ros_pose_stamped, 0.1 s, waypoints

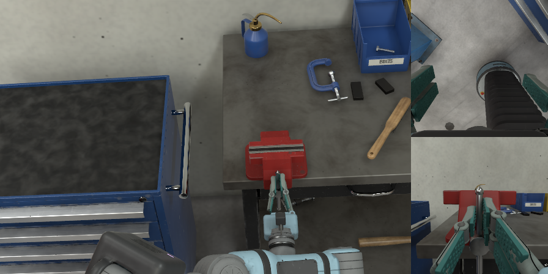R 254 -606 988, 68 -68 26, -71 -71 1, 9. L 552 211 1001, 0 0 -100, 0 -100 0, 120. Camera -507 213 2371, 54 -43 -73, -69 -72 -9
right_pose: {position: {x: 0.2538, y: -0.6061, z: 0.9879}, orientation: {x: 0.564, y: -0.232, z: 0.731, w: 0.306}}
right_gripper: {position: 0.0095}
left_pose: {position: {x: 0.5518, y: 0.2114, z: 1.0005}, orientation: {x: -1.000, y: 0.000, z: 0.000, w: 0.001}}
left_gripper: {position: 0.1200}

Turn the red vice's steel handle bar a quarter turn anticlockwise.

right_pose: {position: {x: 0.2546, y: -0.6062, z: 0.9887}, orientation: {x: 0.563, y: -0.232, z: 0.732, w: 0.305}}
right_gripper: {position: 0.0417}
left_pose: {position: {x: 0.5517, y: 0.2122, z: 1.0005}, orientation: {x: -1.000, y: 0.000, z: 0.000, w: 0.000}}
